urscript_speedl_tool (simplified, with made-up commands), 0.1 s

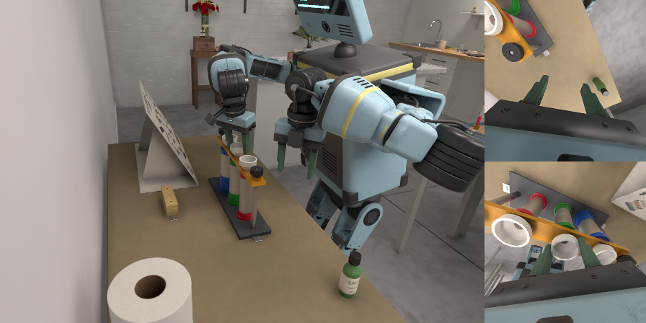R 5 410 922, 13 98 17, -82 0 58, 48. L 146 370 708, 0 100 0, 91 0 -42, 63. Base. Camera 1513, 2 45 89, 100 -4 0

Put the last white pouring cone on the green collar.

right: speedl(in_tool([0.003, -0.002, 0.015, 0.00, 0.00, 0.00]), a=5)
right: rq_move(151)
left: speedl(in_tool([0.000, 0.000, 0.000, 0.00, 0.00, 0.00]), a=5)
left: rq_move(109)
set_base([0.000, 0.000, 0.00])
